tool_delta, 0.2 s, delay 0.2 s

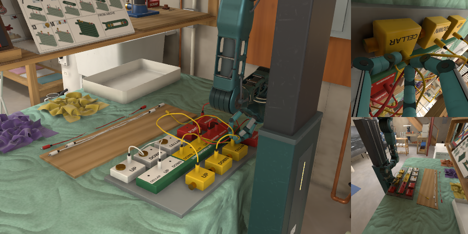R 227 672 1306, -61 69 -39, -58 -72 -38, 12, tips 0 -23 153, 9 5 150, -8 5 150. Base. Camera 1549, 1 42 91, 100 -2 0

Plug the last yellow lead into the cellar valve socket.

R500499493500500500511t500505499i510505503m490506503 B500500500
